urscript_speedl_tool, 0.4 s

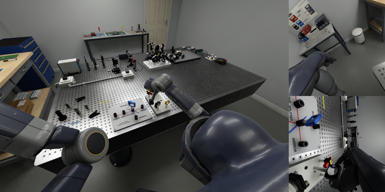R 60 457 560, 35 79 50, -83 1 56, 22, tips 15 20 124, 16 70 125, 7 45 63, -10 43 56, -22 42 51. L -438 273 78, 2 100 7, 86 -5 50, 96, tips 15 12 123, 21 -106 124, 4 -106 125, -13 -107 122, -28 -104 102. Base. Head -36 42. Camera 607, 0 67 74, 100 0 0

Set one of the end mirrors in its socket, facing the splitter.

speedl(in_tool([0.108, 0.075, -0.077, 0.66, -0.05, 0.88]), a=5) # right
rq_move(238) # right
set_thumb([0.000, 0.000, 0.000]) # right
set_index([0.000, 0.000, 0.000]) # right
set_middle([0.000, 0.000, 0.000]) # right
set_ring([0.000, 0.000, 0.000]) # right
set_little([0.000, 0.000, 0.000]) # right
speedl(in_tool([0.001, 0.000, 0.000, 0.00, 0.00, 0.00]), a=5) # left
rq_move(0) # left
set_thumb([0.000, 0.000, 0.000]) # left
set_index([0.000, 0.000, 0.000]) # left
set_middle([0.000, 0.000, 0.000]) # left
set_ring([0.000, 0.000, 0.000]) # left
set_little([0.000, 0.000, 0.000]) # left
set_base([0.000, 0.000, 0.000])
set_head([0.00, 0.00])
